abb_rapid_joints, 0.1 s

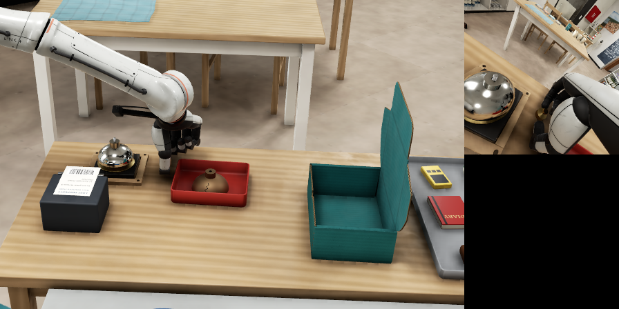R joints -8 32 86 20 76 -123, 628 219 -1, -1 0 -100, -2 100 0, 18, tips 24 39 155, 24 94 157, 9 62 105, -14 57 94, -30 56 85. Torso joints 369. Base. Camera 864 -1222 887, -5 86 -51, 100 7 3
MoveAbsJ [-8.2,31.9,86.1,20.1,76.0,-123.5], vmax, fine, tool0;
g_MoveTo 17.7;
Set_thumb [24.0,39.1,154.9];
Set_index [24.4,94.5,156.7];
Set_middle [9.0,61.8,105.4];
Set_ring [-13.9,57.2,93.8];
Set_little [-30.4,55.8,85.0];
Set_torso [369.0];
Set_base [0.0,0.0,0.0];

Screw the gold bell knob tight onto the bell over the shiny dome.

MoveAbsJ [-8.3,31.9,86.3,20.4,75.6,-123.6], vmax, fine, tool0;
g_MoveTo 17.9;
Set_thumb [23.8,39.1,154.9];
Set_index [24.1,95.2,156.6];
Set_middle [9.0,61.9,105.6];
Set_ring [-13.9,57.0,94.5];
Set_little [-30.1,55.9,85.1];
Set_base [0.0,-0.1,0.0];
